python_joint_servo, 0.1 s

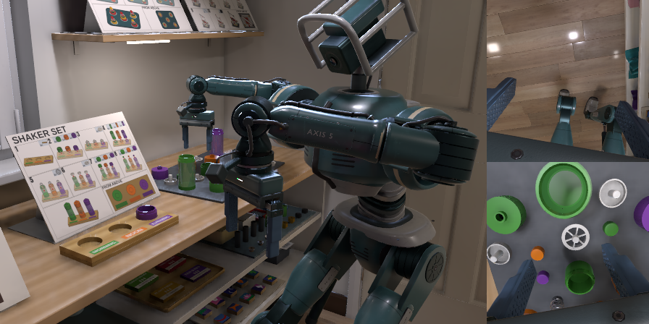R joints 86 128 -78 111 96 -97 -54, 158 -587 140, 0 1 -100, 61 -79 0, 73. L joints 107 41 -94 88 102 -98 48, 502 212 200, 0 0 -100, 0 -100 0, 110. Torso joints 278. Base. Camera 953 837 558, -55 -79 -28, -82 57 1
right.servo_j([1.494, 2.227, -1.366, 1.934, 1.672, -1.688, -0.942])
right.gripper.move(0.073)
left.servo_j([1.862, 0.717, -1.632, 1.538, 1.786, -1.707, 0.830])
left.gripper.move(0.110)
torso.move(0.278)
base.move(0.000, 0.000, 0.000)

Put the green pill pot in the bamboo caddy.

right.servo_j([1.491, 2.309, -1.461, 1.875, 1.634, -1.603, -1.072])
left.servo_j([1.864, 0.716, -1.631, 1.536, 1.788, -1.710, 0.829])
torso.move(0.276)
